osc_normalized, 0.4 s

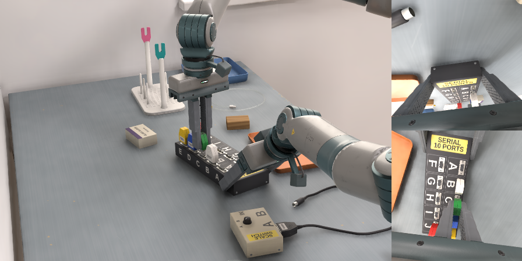R 631 -187 874, 0 0 -100, 94 33 0, 14. L 559 -84 822, 23 -66 -72, 94 33 0, 96. Camera 902 1136 1505, -18 -90 -41, -98 21 -5

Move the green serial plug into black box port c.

[-0.001, -0.001, -0.050, 0.005, 0.004, 0.000, 1.00, 0.000, 0.001, 0.000, 0.000, 0.000, 0.000, -0.34]
